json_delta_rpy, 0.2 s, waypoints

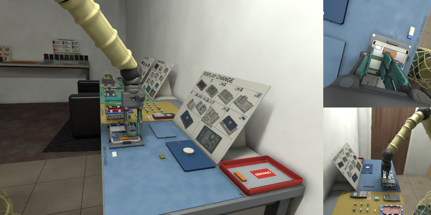R 681 27 41, 2 -26 -97, -100 -8 0, 29. Base. Camera 613 -693 354, 23 93 -29, 97 -23 5

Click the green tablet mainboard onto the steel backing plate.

{"arm": {"position": {"x": 0.1, "y": 0.0, "z": -0.2}, "rotation": {"roll": -0.3, "pitch": 0.0, "yaw": 0.0}, "grip": 0.34}}
